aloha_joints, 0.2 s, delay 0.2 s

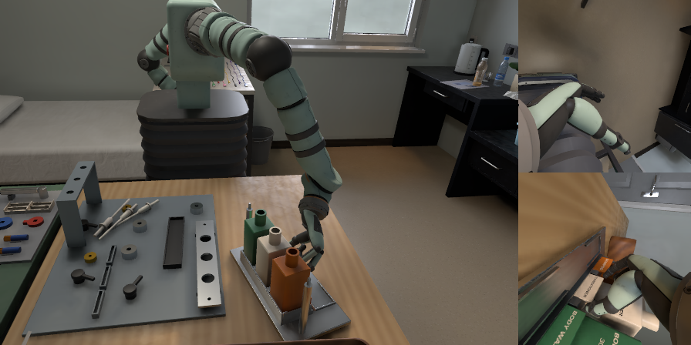R joints 52 87 -117 80 -145 79 -111, 153 -715 936, -72 -20 -66, 27 -96 0, 37, tips 13 5 105, 13 72 105, 5 37 53. L joints -48 27 -19 104 97 -8 72, 146 240 811, 82 -57 -10, -7 -27 96, 81, tips 13 10 103, 18 -89 104, 3 -90 105. Torso joints 394. Base. Camera -29 -1282 1469, 16 86 -47, 99 -16 4
[-0.834, 0.478, -0.338, 1.808, 1.698, -0.143, 1.251, 1.00, 0.013, 0.010, 0.103, 0.018, -0.089, 0.104, 0.003, -0.090, 0.105, 0.905, 1.513, -2.038, 1.402, -2.537, 1.373, -1.942, 0.46, 0.013, 0.005, 0.105, 0.013, 0.072, 0.105, 0.005, 0.037, 0.053, 0.394, 0.000, 0.000, 0.000]

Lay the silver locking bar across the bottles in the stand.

[-0.834, 0.478, -0.338, 1.808, 1.699, -0.144, 1.250, 1.00, 0.013, 0.010, 0.103, 0.018, -0.089, 0.104, 0.003, -0.090, 0.105, 1.049, 1.669, -2.046, 1.540, -2.585, 1.498, -2.075, 0.44, 0.013, 0.006, 0.105, 0.013, 0.072, 0.105, 0.005, 0.036, 0.061, 0.394, 0.000, 0.000, 0.000]
